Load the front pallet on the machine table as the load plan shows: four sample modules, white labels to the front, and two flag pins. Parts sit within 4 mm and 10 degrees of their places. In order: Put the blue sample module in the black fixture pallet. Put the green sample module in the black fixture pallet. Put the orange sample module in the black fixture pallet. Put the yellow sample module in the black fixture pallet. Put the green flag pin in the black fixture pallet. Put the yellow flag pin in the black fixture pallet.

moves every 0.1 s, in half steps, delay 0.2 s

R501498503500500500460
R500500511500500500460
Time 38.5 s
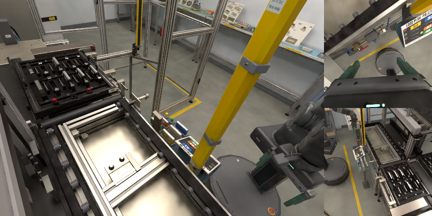C542 R600614299500600500473500596110e662503344

R495504526500500500460
R487510555500506500460
R479514585500512500460
R474518606500522500500
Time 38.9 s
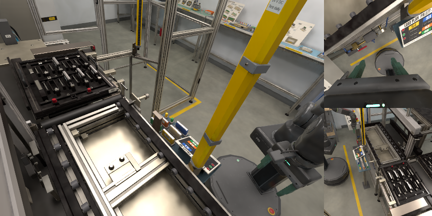C542 R599615305500600500475500597057e662502347

R470522617500534500500
R464524620500544500500
R461522618502548501500
R459524617502550501500
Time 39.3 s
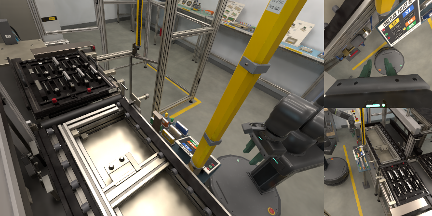C542 R592620330501600499499501600036e659502354

R454524618502552501500
R449524615502552501500
R444524611502550501500
R440524609502550501500
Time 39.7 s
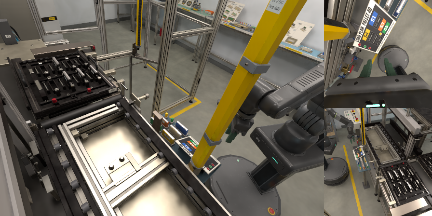C542 R581625355501600499537500593036e649504360

R435524607502550501500
R430526603502544501500
R427526599502536501500
R432532588501524503500
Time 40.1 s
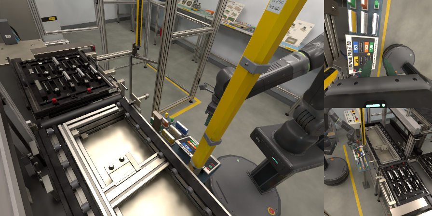C542 R567631378501600499567500574036e635510367

R443542572501514503500
R463544545
R482540521
R496528505
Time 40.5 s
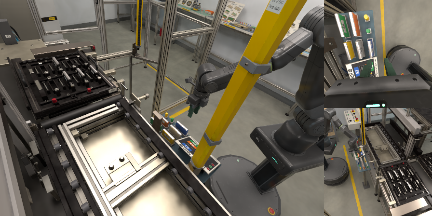C542 R555639394500600499576500565036e621519375

R498514499
R501504498
hold
hold
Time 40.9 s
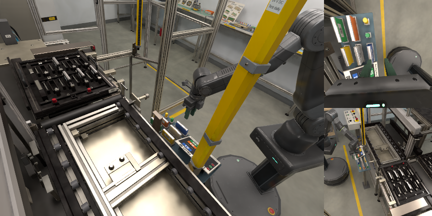C542 R554644395500600500576500565036e618521375

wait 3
R503498499
hold
hold
R493510491
R481526483
R473550477
R473564477
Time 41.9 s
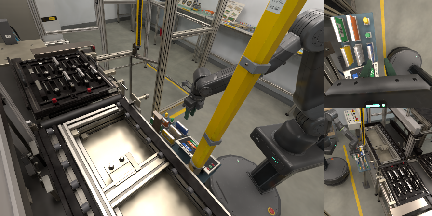C542 R553645393500600500576500565036e615523374

R484560487
R495546496
R503526499
R503512499500500500464
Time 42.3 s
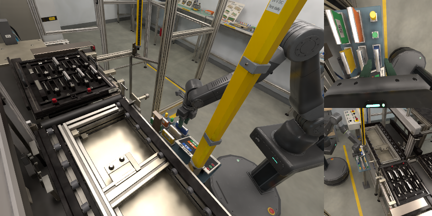C542 R548658390500600500576500565036e607531373

R503502499
hold
hold
hold
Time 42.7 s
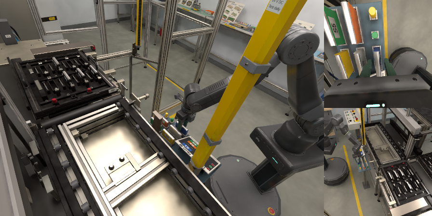C542 R548661390500600500576500565034e606532373

hold
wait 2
R502486501
R502470501
R503446499
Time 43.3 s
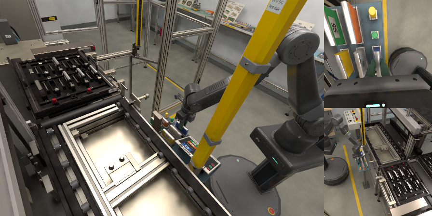C542 R548661390500600500576500565014e606532373

R503426499
R501404498
R501388498
R503380499
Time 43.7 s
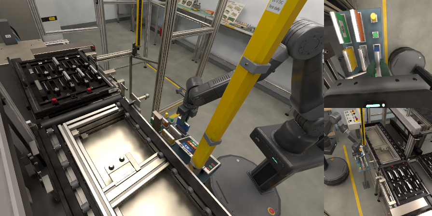C542 R548648390500600500576500565014e615524373

R503380499
R500380500
R501382498
R503390499
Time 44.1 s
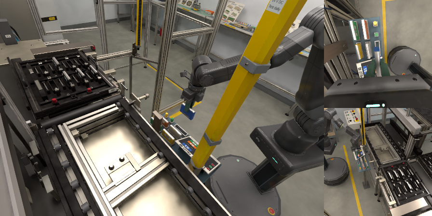C542 R548622390500600500576500565014e627514372

R503402499
R502428501
R502456501
R503480499
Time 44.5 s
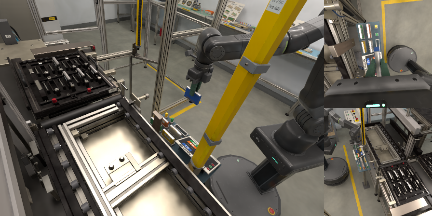C542 R548599390500600500576500565014e634510372

R503494499
hold
hold
hold
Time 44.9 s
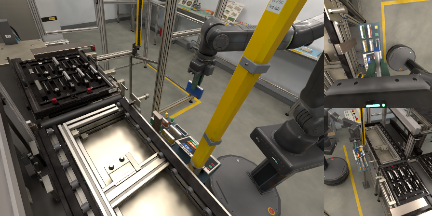C542 R548595390500600500576500565014e635510372

B502498501
B504493502
B507488503
B511483504
B514478506
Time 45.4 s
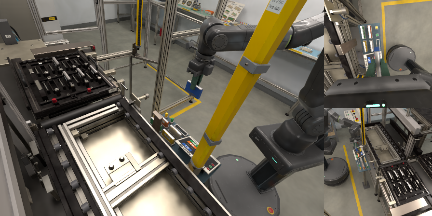C542 R546595391500600500576500566014e632510374

B517474507
B519470508
B522465510
B525461511
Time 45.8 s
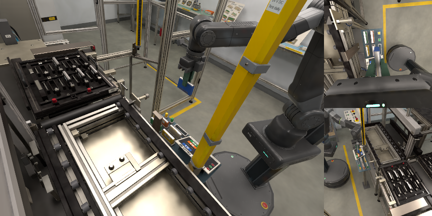C542 R535595397500600500574500567014e622510381

B527458512
B529455512
B531451513
B533448514
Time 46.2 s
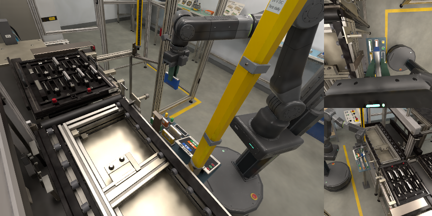C542 R518595405500600500572500570014e606510393

B535446515
B537444516
B538442516
B538441516
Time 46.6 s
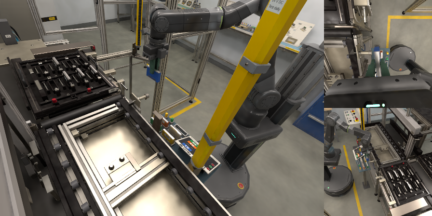C542 R496595415500600500568500573014e584510407

B539440517
B539439517
B539439517
B539439517
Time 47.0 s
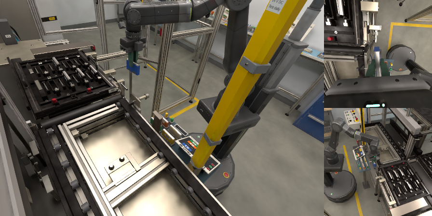C542 R470595426500600500565500576014e558510422

B539440517
B539441516
B538442516
B537443516
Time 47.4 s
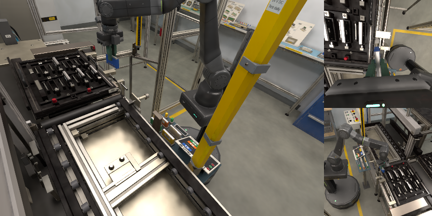C542 R443595435500600500561500580014e532510436

B535445515
B533448514
B531451513
B530454513
